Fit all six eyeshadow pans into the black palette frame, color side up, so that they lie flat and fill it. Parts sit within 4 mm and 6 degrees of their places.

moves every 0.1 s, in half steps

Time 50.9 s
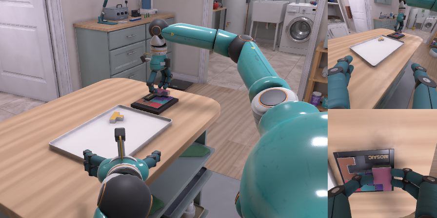C525 R500601513500600500553500585032t500474629i512524631m488524631e569555489 L483587380484533593599501516126t500575645i512426647m488426647e483619271

R497506499502500503500
R498510501502500503500
R498510501
R500510500
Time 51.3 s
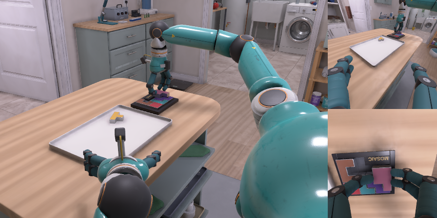C525 R499603513499600501553500585032t500474629i512524631m488524631e570555489 L483587380484533593599501516126t500575645i512426647m488426647e483619271

R502510496
R502510496
R501508497
R500508500
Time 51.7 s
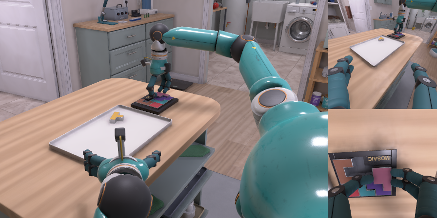C525 R500605513499600501553500585032t500474629i512524631m488524631e571555489 L483587380484533593599501516126t500575645i512426647m488426647e483619271

hold
R499502503
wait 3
Rt500503499i500498499m500498499
Rt500499500i500499500m500499500
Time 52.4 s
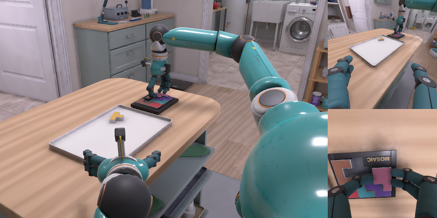C525 R500606513499600501553500585032t500474629i512524631m488524631e571555489 L483587380484533593599501516126t500575645i512426647m488426647e483619271

Rt500498500i500502500m500502500
Rt500497500i500503500m500503500
Rt500497500i500505500m500505500
hold
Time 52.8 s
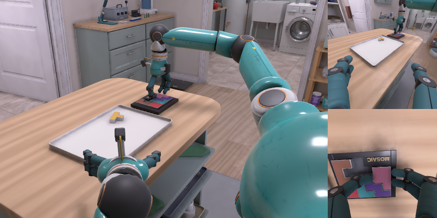C525 R500606513499600501553500585038t500472629i512526631m488526631e571555489 L483587380484533593599501516126t500575645i512426647m488426647e483619271

Rm500502500
hold
R500496500
R500486500
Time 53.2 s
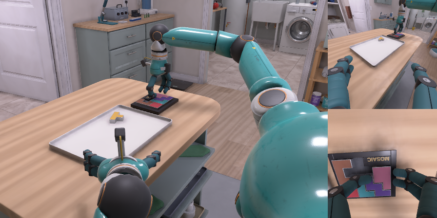C525 R500605513499600501553500585041t500470629i512529631m488528631e571555489 L483587380484533593599501516126t500575645i512426647m488426647e483619271

R497476495500494500500
R490474488500484500500
R480476472500464500500
R466474453500442500500
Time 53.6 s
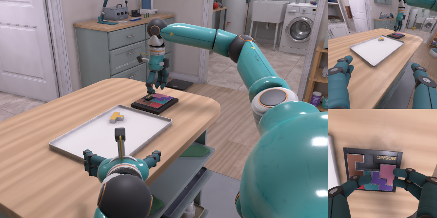C525 R497600509498600501536500593041t500470629i512529631m488528631e569555489 L483587380484533593599501516126t500575645i512426647m488426647e483619271

R456480441499424498500e462500496
R452492435501418497500
R450496435500416500500
R452500435499416498500
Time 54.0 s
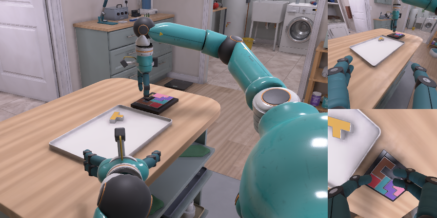C525 R486598495499600500476500597041t500470629i512529631m488528631e561556488 L483587380484533593599501516126t500575645i512426647m488426647e482619272

R452500435499416498500
R451500434499416498500
R451500434500418500500
R452502435500416500500
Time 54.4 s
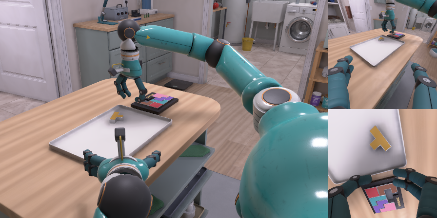C525 R476598481500600500423500564041t500470629i512529631m488528631e549558486 L483587380484533593599501516126t500575645i512426647m488426647e483619272

R453506437499420498500
R457516442499426498500e453508482
R464526454500438500500e464504485
R478526469500458500500e478506491
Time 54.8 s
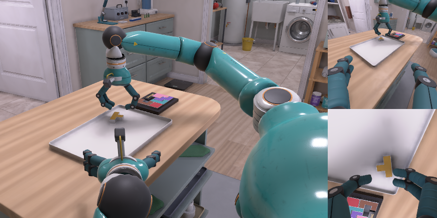C525 R467602470501600500402501519041t500470629i512529631m488528631e539560482 L483587380484534593599501516126t500575645i512426647m488426647e483619272

R489520483500478500500e488508496
R496508493498492501500e497502499
Re498506501
hold
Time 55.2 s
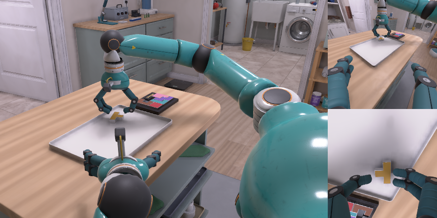C525 R466603468500600500401500513041t500470629i512529631m488528631e538561482 L483587380484533593599501516126t500575645i512426647m488426647e482619272

hold
hold
R499508503500502500500
R499518503
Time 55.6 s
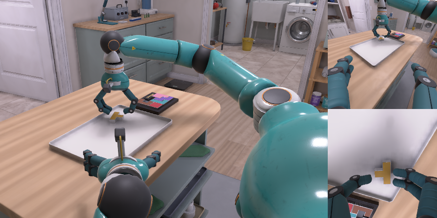C525 R466605468500600500401501514041t500470629i512529631m488528631e538562482 L483587380484533593599501516126t500575645i512426647m488426647e483619272

R499522503501502502500
R500520500
R502512499
hold
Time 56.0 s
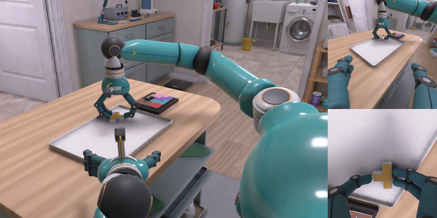C525 R466608468500600500401500514041t500470629i512529631m488528631e538563482 L483587380484533593599501516126t500575645i512426647m488426647e483619272

hold
Rt500506500i500496500m500496500
Ri500490500m500495500
Rt500505500i500495500m500495500
Rt500498500i500500499m500499500
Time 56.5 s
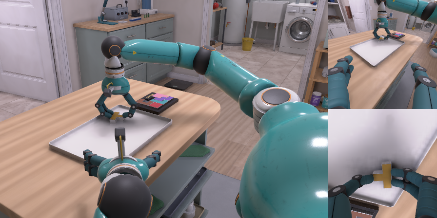C525 R466608468500600500401500514033t500474630i512524631m488525631e539563483 L483587380484533593599501516126t500575645i512426647m488426647e483619272

Rt500501499i500499499m500499499
Rt500502498i500498499m500499499
R500498500t500502499m500498499
R498476501t500503499i500497499m500497499
R498456501500502500500
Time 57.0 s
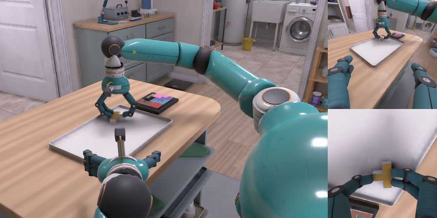C525 R466606469500600500401500514033t500474629i512524630m488524630e538562482 L483587380484533593599501516126t500575645i512426647m488426647e483619272

R502462503500512500500t500504499i500497499
R506480510500526500500i500496499m500496500
R512488519500552500500t500505498m500496499
R517488527500576500500
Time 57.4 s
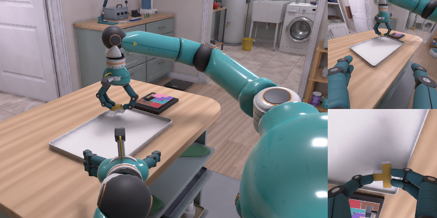C525 R468600471500600500406500535032t500474629i512524631m488524631e539560482 L483587380484533593599501516126t500575645i512426647m488426647e483619272

R520492532500586500500e521486508
R519496533500590500500
R519498533500592500500
R520500532500592500500
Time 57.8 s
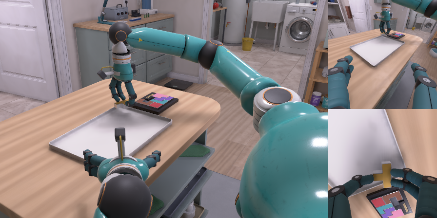C525 R472599478500600500448500585032t500474629i512524631m488524631e544558484 L483587380484533593599501516126t500575645i512426647m488426647e483619272

R521500534500592500500
R521498534501592502500
R519500533501592502500
R519500533500592500500
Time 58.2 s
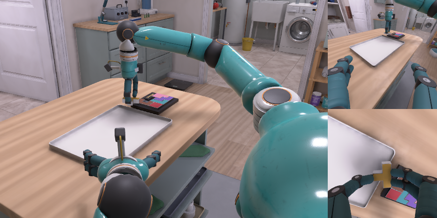C525 R476599485499600500513500599032t500474629i512524631m488524631e549558486 L483587380484533593599501516126t500575645i512426647m488426647e483619272

R520500532500592500500
R520500532502592499500
R520500532502592499500e521492503
R520500532500592500500e521490503
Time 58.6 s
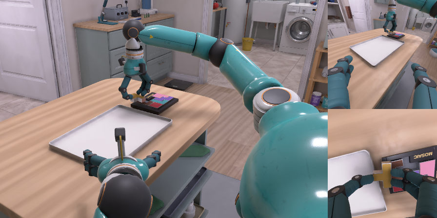C525 R480599492500600500573500568032t500474629i512524631m488524631e553557487 L483587380484533593599501516126t500575645i512426647m488426647e483619272

R520498535501592502500e521492503
R519500533500592500500
R520502532500590500500
R520504532502590499500
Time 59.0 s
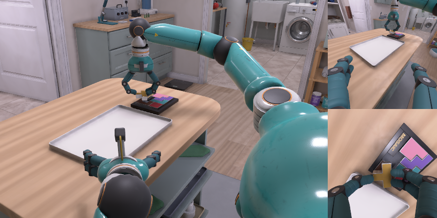C525 R485599499499600500600501507032t500474629i512524631m488524631e557556488 L483587380484533593599501516126t500575645i512426647m488426647e483619272

R519506530502586499500
R517510527500576500500
R512510519501556502500
R506508513501534502500
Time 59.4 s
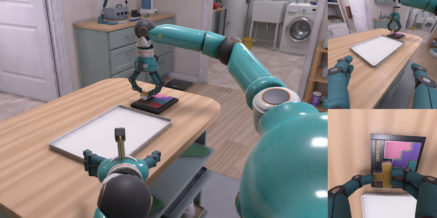C525 R488601505499600500588501453032t500474629i512524631m488524631e560556488 L483587380484533593599501516126t500575645i512426647m488426647e483619272

R503504505500516500500
hold
R500500500
hold
hold
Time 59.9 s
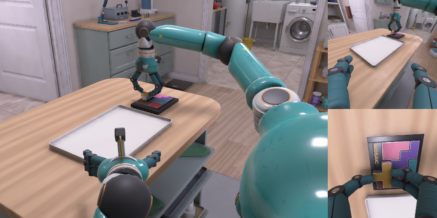C525 R489602505500600500585501447032t500474629i512524631m488524631e560557488 L483587380484533593599501516126t500575645i512426647m488426647e483619272

R502504499499500498500
R503508498496500498500
R503510498496500498500
R502510499
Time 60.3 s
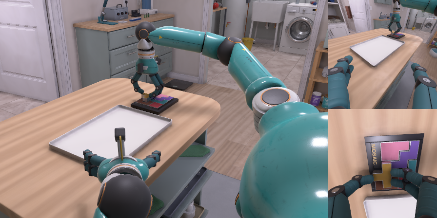C525 R489603505501600498585498447032t500474629i512524631m488524631e560557488 L483587380484533593599501516126t500575645i512426647m488426647e483619272

R500510500
R500508500
R500508500t500505499i500495498
R500510500
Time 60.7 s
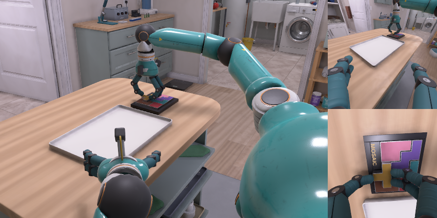C525 R489605505501600498585498447032t500474630i512524631m488524631e560557488 L483587380484533593599501516126t500575645i512426647m488426647e483619272

hold
R501502502
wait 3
Rt500503499i500498499m500498499
Rt500500499i500499500m500499500
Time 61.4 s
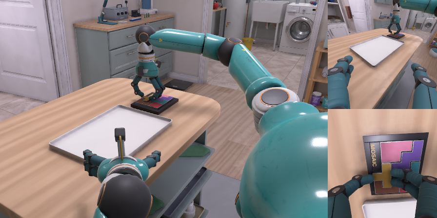C525 R489606505501600498585498447032t500474630i512524631m488524631e561557489 L483587380484533593599501516126t500575645i512426647m488426647e483619272

R500498500t500498500i500502500m500502500
R500496500t500497500i500503500m500503500
Rt500494500i500506500m500506500
R499496498t500491505i500514509m500513509
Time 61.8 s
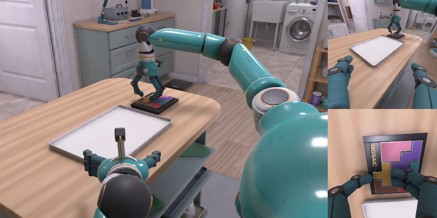C525 R489605505501600498585498447038t500471630i512526631m488527631e561557489 L483587380484533593599501516126t500575645i512426647m488426647e483619272

R500482500t500487512i500516515m500516515
R500470500t500480514i500520513m500520513
R502470496501500502500m500513507
R506476491505500504500
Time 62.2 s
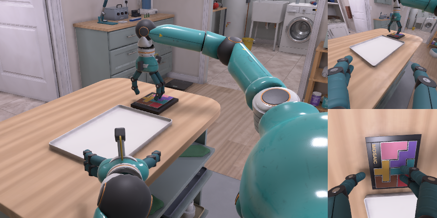C525 R489600505500600499585499447081t500451645i512548646m488548646e560556488 L483587380484533593599501516126t500575645i512426647m488426647e483619272

R516468485511500510500t500498501
R521456477518500517500
R525448472524500523500
R527446471529500527500
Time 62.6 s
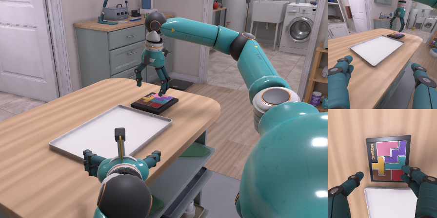C525 R493592501489599512584516448084t500449646i512550646m488550647e572552488 L483587380484533593599501516126t500575645i512426647m488426647e483619272

R527446471531500530500
R527446471532500532500
R527448471533500534500e574492486
R524448471535500533500
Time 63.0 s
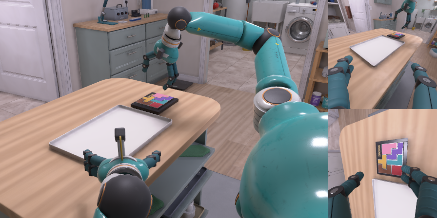C525 R499579495467587536576547455084t500449646i512550646m488550647e589549486 L483587380484533593599501516126t500575645i512426647m488426647e483619272

R523452473535500533500
R523458476531500530500
R515470483524498523500
R510482489516498514500
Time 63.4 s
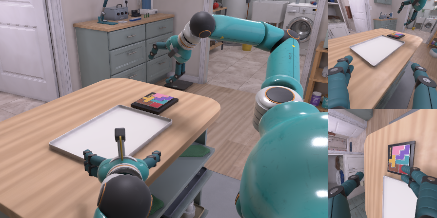C525 R503570491450568554563571470084t500449646i512550646m488550647e601549482 L483587380484533593599501516126t500575645i512426647m488426647e483619271

R504492495507500507500
hold
hold
hold
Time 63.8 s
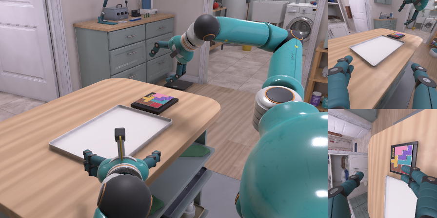C525 R503569490448564556561574472084t500449646i512550646m488550647e602549482 L483587380484533593599501516126t500575645i512426647m488426647e483619271

hold
hold
hold
hold
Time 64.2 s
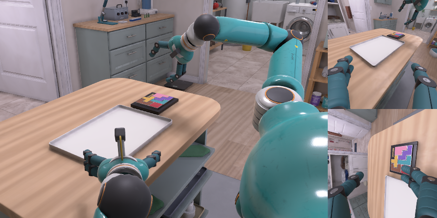C525 R503569490448564556561574472084t500449646i512550646m488550647e602549482 L483587380484533593599501516126t500575645i512426647m488426647e483619272

hold
hold
hold
hold
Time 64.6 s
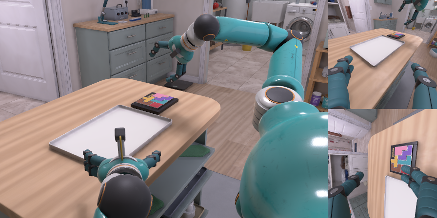C525 R503569490448564556561574472084t500449646i512550646m488550647e602549482 L483587380484533593599501516126t500575645i512426647m488426647e483619272

done
